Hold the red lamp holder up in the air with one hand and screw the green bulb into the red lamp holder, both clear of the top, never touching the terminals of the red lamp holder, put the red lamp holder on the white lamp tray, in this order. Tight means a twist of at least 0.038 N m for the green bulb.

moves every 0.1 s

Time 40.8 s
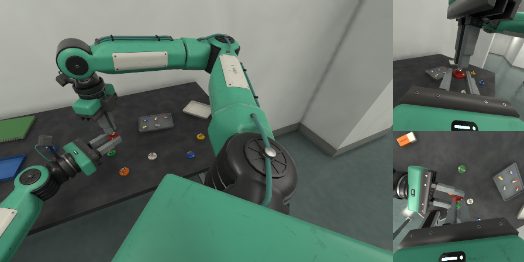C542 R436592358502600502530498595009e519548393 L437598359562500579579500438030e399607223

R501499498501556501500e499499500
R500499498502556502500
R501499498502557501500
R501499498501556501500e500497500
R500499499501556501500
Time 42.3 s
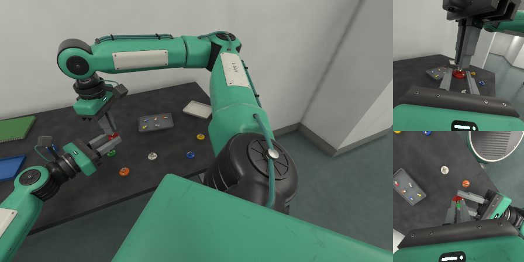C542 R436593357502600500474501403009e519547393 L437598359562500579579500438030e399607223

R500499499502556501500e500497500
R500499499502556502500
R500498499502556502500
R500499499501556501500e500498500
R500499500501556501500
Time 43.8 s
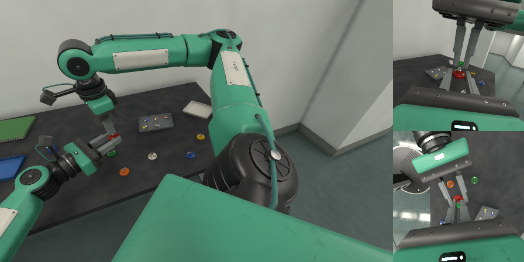C542 R436593357501600502433499574010e520545393 L437598359562500579579500438030e399607223

hold
hold
hold
R501498499500488500500e499496499
R501498499500466499500
R501499498500450499500
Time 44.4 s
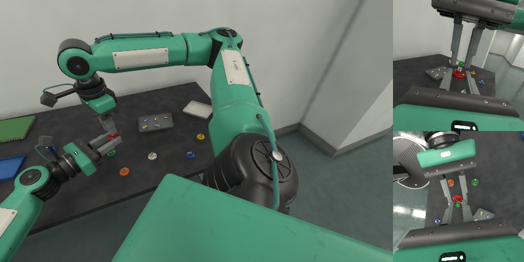C542 R435593358501600502424499565018e520544393 L437598359562500579579500438030e399607223

R500500498499444499500
R501499499499444499500
R501498499499444499500e499501500
R501499498499444498500
R500499498499444498500
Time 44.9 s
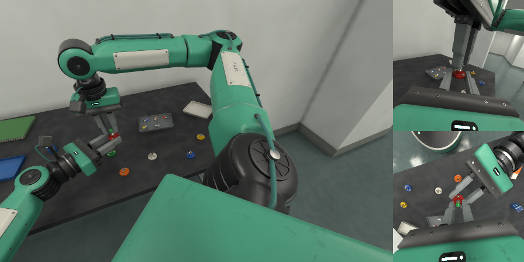C542 R435593358501600501408501460018e520546393 L437598359562500579579500438030e399607223

R500500498499444499500e498501500
R501499499499444499500
R501498499499444499500
R501498499499444499500e499500500
R501499499499444499500
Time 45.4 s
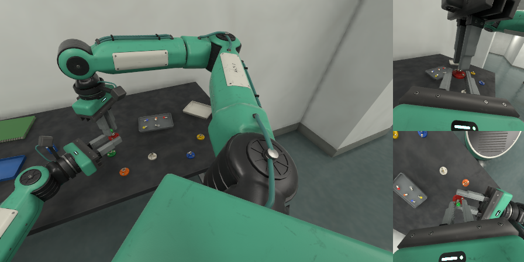C542 R435593358501600501487501401018e519546393 L437598359562500579579500438030e399607223

R501499499499444499500
R501499499499444499500
R500499498499444499500e498499500
R500499498500445499500
R500499499500445499500
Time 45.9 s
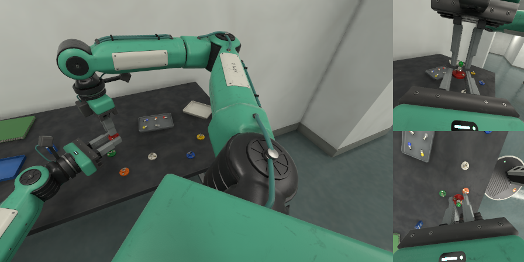C542 R435593357502600501571499430018e519547393 L437598359562500579579500438030e399607223

R501499499499444499500
R501499499499444499500e499501500
R501499499499444499500
R500498498499444499500
R501499498499444499500
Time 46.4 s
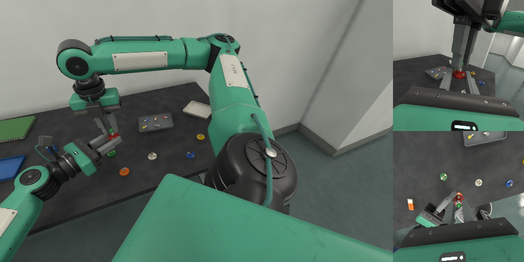C542 R436593358502600502597498525018e519548393 L437598359562500579579500438030e399607223

R501499499499444499500e500500500
R501499499499444499500
R500498498499444499500
R500499498499444499500e498501500
R500499499499444499500
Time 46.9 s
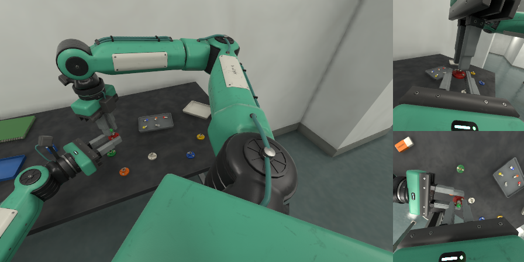C542 R435593358502600502519498598018e518549393 L437598359562500579579500438030e399607223

R501499499500457500500
R501499499500478500500
hold
hold
hold
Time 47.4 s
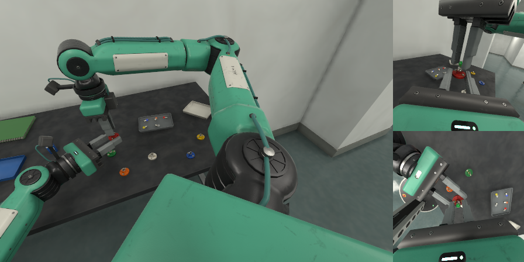C542 R435593358501600502479498598018e519549393 L437598359562500579579500438030e399607223

R501499498500500500490
hold
hold
hold
R500499499500513500500
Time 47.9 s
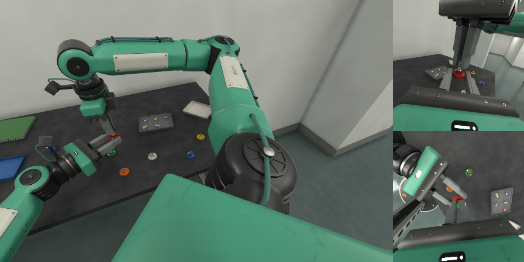C542 R436593358501600502480498598010e519549393 L437598359562500579579500438030e399607223

R501499499501535501497e498497499
R501499499501550501500
R501499498501555501500
R501499498501556501500
R500499498501556501500e499497500
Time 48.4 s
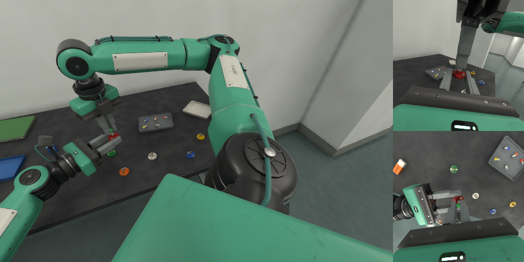C542 R436593358502600502567497575009e519549393 L437598359562500578578500438030e399607223

R500499499501556501500
R501499498502556501500
R501499498502556501500
R500499498501556502500e501498500
R500499498501556502500
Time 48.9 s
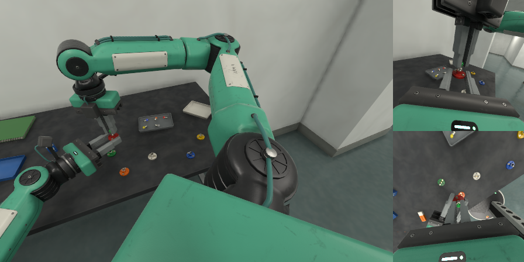C542 R436593358502600502598499481009e519548393 L437598359562500579579500438030e399607223

R501498498501556501500
R500499498501556501500e499498500
R500499499501556501500
R500499499501556501500
R500499499502556502500e501498500
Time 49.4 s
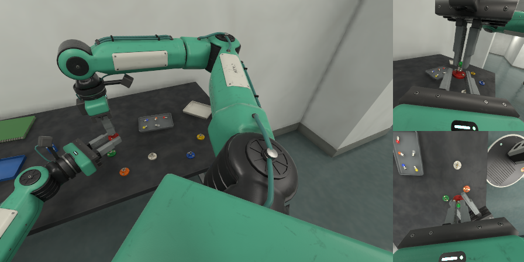C542 R436593358502600501535500406009e519547393 L437598359562500579579500438030e399607223

R500499499502556502500
R500498498501556501500
R500499499501556501500
R500499499502556501500e500497500
R500499499502556501500
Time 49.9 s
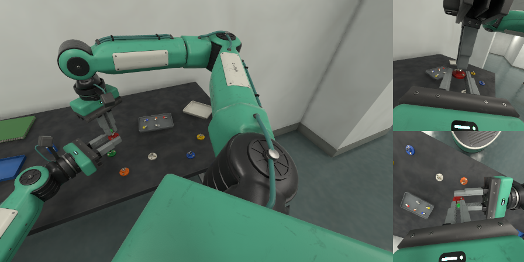C542 R436593357502600501438502422009e520546393 L437598359562500579579500438030e399607223

R500499499502556502500
R500499499502556502500e501498500
R500499499501556501500
R500499499501556501500
R500499499502556501500
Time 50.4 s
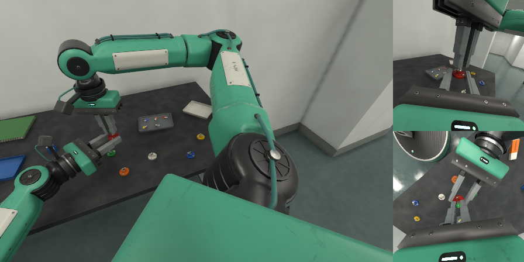C542 R436593357501600501401501513009e520545393 L437598359562500579579500438030e399607223

R500499500502556501500e500496500
R500499499502556502500
R501498499501544501500
R501499499501522501500
hold
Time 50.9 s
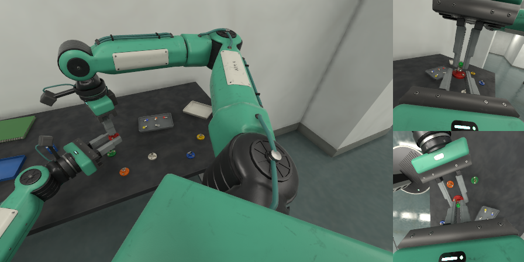C542 R436593358500600502433499575009e520545393 L437598359562500579579500438030e399607223

R500499499500500500500
hold
hold
R501499499501500500509
hold
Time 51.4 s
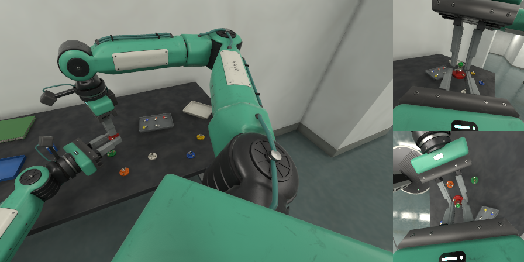C542 R436593358501600502433499574018e520545393 L437598359562500579579500438030e399607223

R501498499500500500500
hold
R500499498500488500500
R500499498500466499500
R501499498499451499500e499501500
